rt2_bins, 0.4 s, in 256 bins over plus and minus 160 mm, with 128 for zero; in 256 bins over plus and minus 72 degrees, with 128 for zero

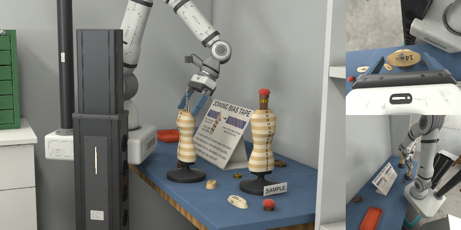R -80 -283 238, -28 45 -85, 85 53 0, 110. Base. Camera -1707 -550 495, 97 19 -17, 19 -98 1

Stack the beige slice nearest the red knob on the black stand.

0 111 102 148 128 128 111 1 128 128 128
